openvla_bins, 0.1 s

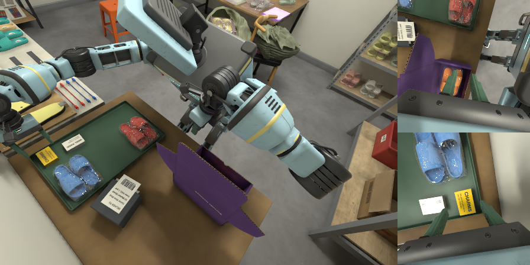R -607 55 679, 3 68 73, -65 57 -51, 74. L -1 -17 602, -26 47 84, 63 -58 51, 30. Base. Camera 1498, 12 -57 -81

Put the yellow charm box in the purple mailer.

127 136 139 128 127 128 149 128 128 128 128 128 128 71 128 128 128
